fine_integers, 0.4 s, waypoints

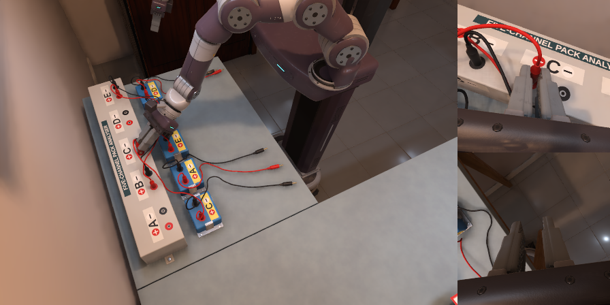R 415 -406 159, 31 -14 -94, -41 -91 0, 25. L 625 80 119, 80 18 -58, 21 -98 -1, 11. Base. Camera 615 655 870, -24 -49 -84, -90 43 0
41532,-40633,15913,29604,-6320,5254,2475,62481,7967,11857,-26879,-2772,-13875,1111,0,0,0

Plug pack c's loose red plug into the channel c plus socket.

41525,-40604,15911,29575,-6319,5286,2475,62290,7955,9687,-26783,-2699,-13748,9,3,39,1
